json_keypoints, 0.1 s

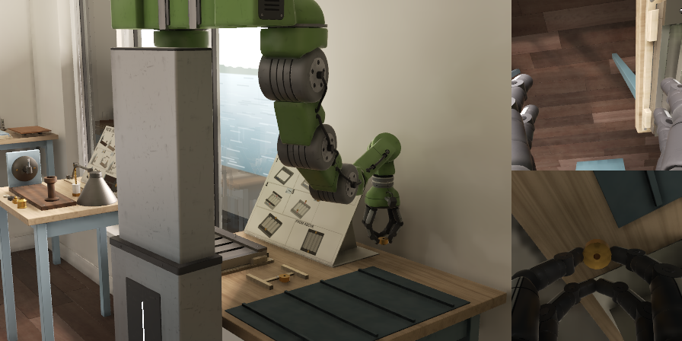R 570 -59 74, 2 1 -100, -86 51 -1, 21, tips 18 -18 146, 18 19 146, -18 5 142, -18 -7 143. L 270 553 148, 0 0 -100, -23 -97 0, 126, tips 18 74 147, 18 -74 147, -18 -74 147, -18 74 147. Base. Camera -861 -1152 626, 65 74 -20, 75 -66 0
{"right": {"points": [567.9, -60.0, 193.8, 587.3, -69.9, 74.0, 552.1, -48.8, 73.6], "thumb": [18.2, -17.8, 146.5], "index": [18.4, 19.2, 146.4], "middle": [-18.4, 4.6, 142.1], "ring": [-18.4, -6.7, 142.7]}, "left": {"points": [269.9, 552.7, 267.8, 253.1, 481.5, 147.9, 286.7, 623.7, 147.8], "thumb": [18.4, 74.0, 146.6], "index": [18.4, -74.1, 146.5], "middle": [-18.4, -74.1, 146.5], "ring": [-18.4, 74.1, 146.5]}, "base": [0.0, 0.0, 0.000]}

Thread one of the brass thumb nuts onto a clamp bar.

{"right": {"points": [515.6, -61.2, 195.1, 528.7, -63.8, 75.2, 503.3, -57.7, 75.1], "thumb": [18.2, -2.9, 140.4], "index": [18.4, -2.3, 137.9], "middle": [-18.4, -4.1, 138.0], "ring": [-18.4, 1.8, 138.7]}, "left": {"points": [269.6, 552.4, 268.1, 252.8, 481.4, 148.0, 286.5, 623.6, 148.2]}, "base": [0.1, 0.0, 0.000]}
